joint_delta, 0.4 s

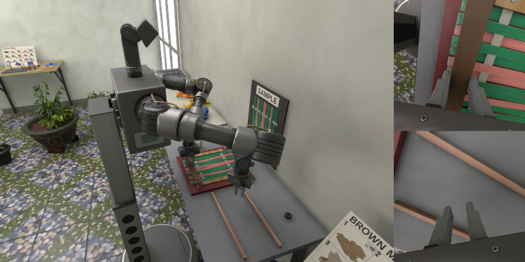R joints 84 45 -121 115 -59 -18 -61, 404 -315 92, 0 0 -100, 60 -80 0, 21. L joints 79 -11 -124 115 -65 -23 120, 276 12 77, 0 0 -100, 100 -8 0, 27. Torso joints 930. Base. Camera -61 -970 908, 32 80 -51, 92 -38 -3

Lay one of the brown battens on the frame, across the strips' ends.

R500499500500500499501500 L493501496489504498484491 B500500500
